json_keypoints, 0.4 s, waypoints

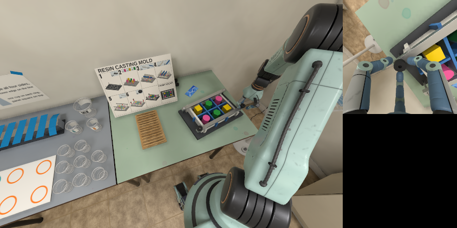R 340 -369 890, 0 1 -100, 86 51 0, 37, tips 0 -26 147, 23 14 146, -23 13 147. Base. Camera 39 187 1515, 51 -18 -84, -33 -94 0
{"arm": {"points": [340.6, -369.7, 1009.8, 316.0, -383.6, 889.7, 364.8, -354.6, 889.8], "thumb": [0.0, -26.4, 146.8], "index": [22.8, 13.5, 146.5], "middle": [-22.8, 13.2, 146.6]}, "base": [0.0, 0.0, 0.000]}

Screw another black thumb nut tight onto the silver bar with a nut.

{"arm": {"points": [340.1, -370.3, 1010.5, 338.0, -394.9, 890.3, 342.6, -343.4, 890.7], "thumb": [0.0, -21.4, 146.8], "index": [18.8, 10.5, 146.5], "middle": [-18.8, 10.2, 146.6]}, "base": [0.0, -0.1, 0.000]}
